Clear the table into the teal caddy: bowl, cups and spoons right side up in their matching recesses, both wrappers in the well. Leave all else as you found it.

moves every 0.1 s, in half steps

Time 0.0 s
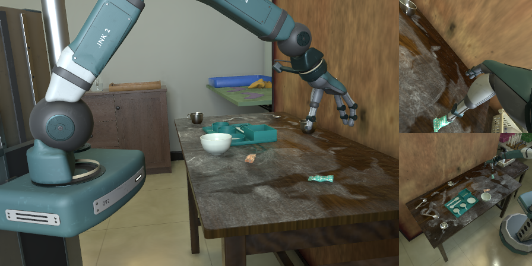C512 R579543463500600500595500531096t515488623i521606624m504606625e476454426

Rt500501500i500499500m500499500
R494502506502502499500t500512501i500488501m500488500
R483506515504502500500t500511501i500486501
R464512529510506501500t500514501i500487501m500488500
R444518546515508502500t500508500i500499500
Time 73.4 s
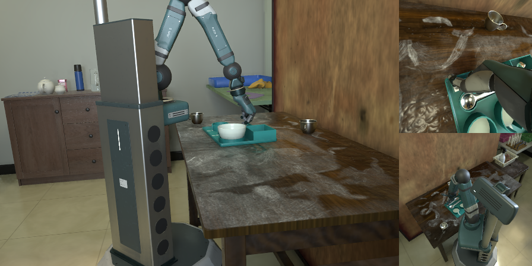C512 R543572614478588543570545445000t558548614i520545620m505541564e488437603

R503504501
R504504502
R504500502
R503490501
R502478499
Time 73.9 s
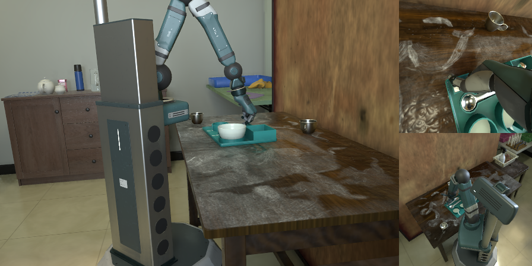C512 R544571614477588543570545445000t558548614i520548621m505541564e488437603

R500472500
R500474500
R500484500
hold
hold
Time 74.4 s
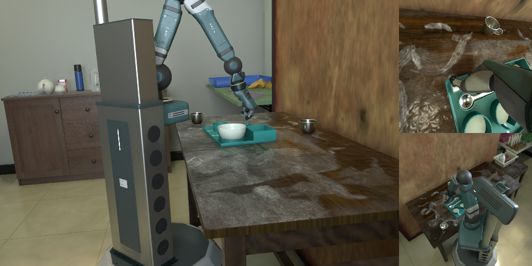C512 R544566614478588543570545445000t558548614i520549622m505541564e483435603

hold
Rt481486509i500494496m500500508
Rt482485508
Rt482485507i500494496m500501509
Rt481486504i500496496m500501508
Rt479486503m500500507
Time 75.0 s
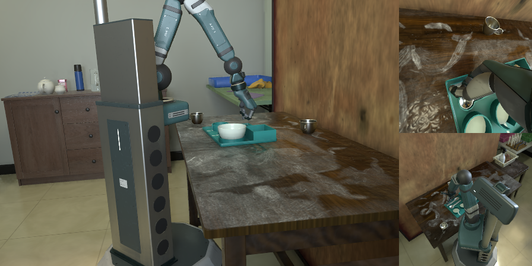C512 R544566614478588543570545445000t536530623i520542617m505541575e483435603

Rt480485501i500497496m500499505
Rt487490500i500497496m500499505
Ri500497496m500499505
Ri500498497m500499505
Rm500499504
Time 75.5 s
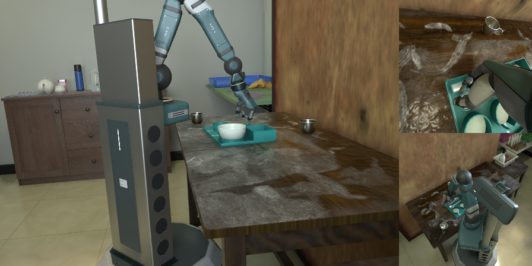C512 R544566614478588543570545445007t515516624i520537611m505539584e483435603

Rm500499504
Rm500499505
R499498503
R495488508501498502500m500499505
R488478515499494503500m500499505
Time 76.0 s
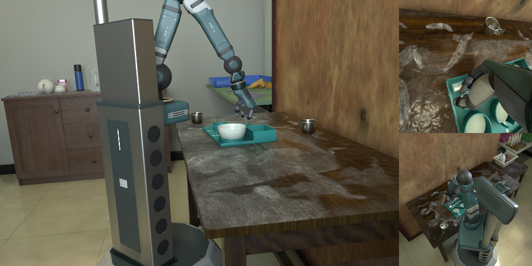C512 R543565615477587542570545445006t515516624i520537610m505537592e482435603

R472468534499488506500m500499505
R453464557499480510500m500500505
R439468573498474513500m500500505
R430474578498472513500m500500505
R426480578497468514500m500501505
